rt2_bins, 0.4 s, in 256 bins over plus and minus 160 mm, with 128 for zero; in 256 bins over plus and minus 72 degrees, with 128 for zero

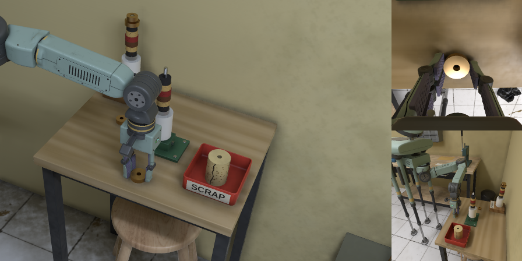R 643 -105 22, 0 0 -100, 24 -97 0, 40. Camera -56 -686 920, 66 41 -64, 59 -80 10

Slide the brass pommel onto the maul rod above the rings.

0 128 128 163 128 128 128 253
